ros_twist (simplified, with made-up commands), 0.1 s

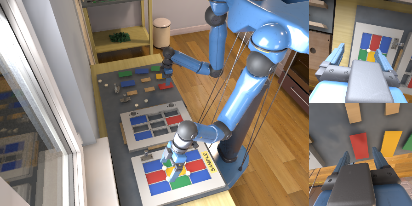R 314 -319 75, 5 -2 -100, 1 -100 2, 70. L 528 398 219, 37 14 -92, 3 -99 -14, 94. Base. Camera 701 870 1152, -17 -67 -72, -96 26 -1

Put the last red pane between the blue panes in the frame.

right_twist: {linear: {x: 0.001, y: 0.000, z: -0.086}, angular: {x: 0.07, y: 0.15, z: 0.02}}
right_gripper: {position: 0.070}
left_twist: {linear: {x: 0.000, y: 0.000, z: 0.000}, angular: {x: 0.00, y: 0.00, z: 0.00}}
left_gripper: {position: 0.094}
cmd_vel: {linear: {x: 0.000, y: 0.000}, angular: {z: 0.00}}
